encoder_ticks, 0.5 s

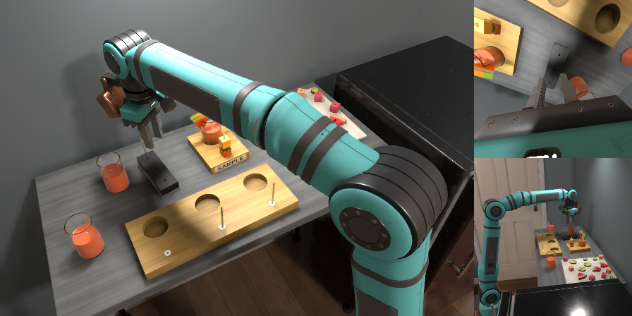R joints -31 8 84 0 89 -18, 641 348 1024, -1 -1 -100, -75 66 0, 30. Base. Camera -83 330 1625, 69 -18 -70, -29 -96 -5
1695,2137,3003,2046,3057,1847,30,0,0,2048

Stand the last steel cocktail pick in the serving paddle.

1702,2212,2907,2048,3070,1757,30,0,0,2048
